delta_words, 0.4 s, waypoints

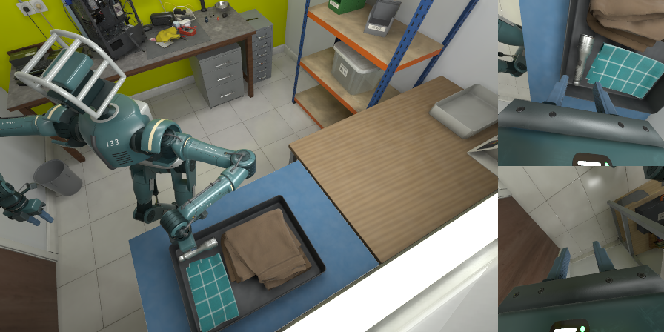R -897 898 333, 5 99 -16, 98 -1 20, 44. L -252 852 232, -3 100 2, 44 3 -90, 47. Base. Camera 1021, -4 84 54, 100 4 0

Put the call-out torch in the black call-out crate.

R right 0 L right 1 up 7 away 1 tipaway 0 open 3 B500500500
